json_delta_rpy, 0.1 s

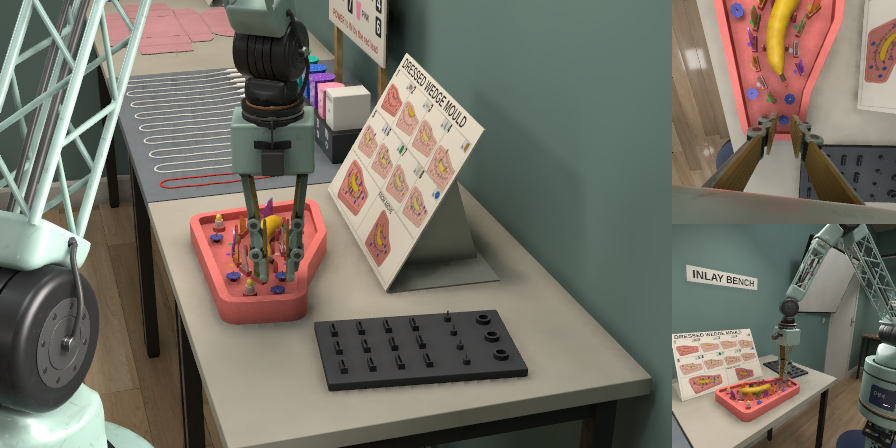R 529 -384 876, 0 0 -100, -26 -97 0, 26. Base. Camera -959 -50 1653, 87 -25 -42, -28 -96 0

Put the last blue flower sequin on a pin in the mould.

{"arm": {"position": {"x": 3.1, "y": -0.1, "z": 19.6}, "rotation": {"roll": -0.2, "pitch": -0.2, "yaw": 0.0}, "grip": 0.38}}
